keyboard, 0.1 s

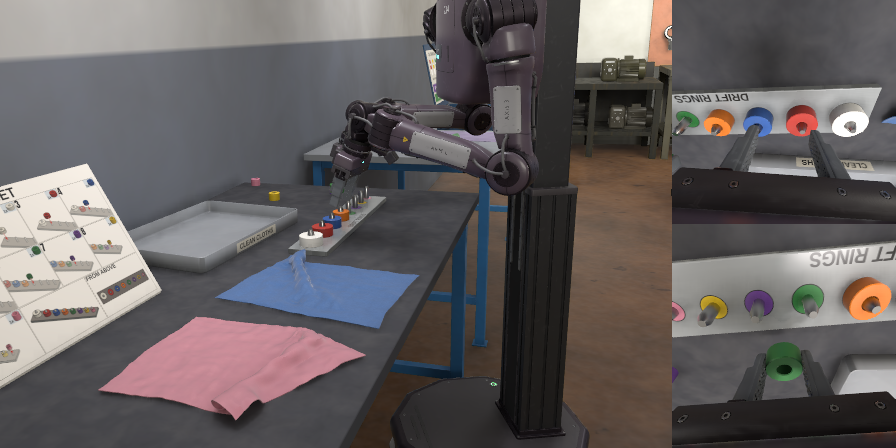R -9 402 1767, -33 94 11, -32 0 -95, 38. L 0 379 1537, -30 94 16, -45 0 -89, 58. Base. Camera 1280, -1 28 96, 100 3 0

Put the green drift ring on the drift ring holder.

R> d8 s13 x38
